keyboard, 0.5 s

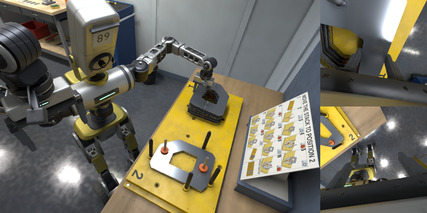R -224 348 260, 0 100 0, -74 0 -68, 110. L 272 711 857, -8 100 6, -90 -10 43, 53. Base. Camera 814, 3 70 71, 100 -4 0

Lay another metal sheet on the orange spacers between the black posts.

L> a13 r75 s46 k1 q8 l1 x13
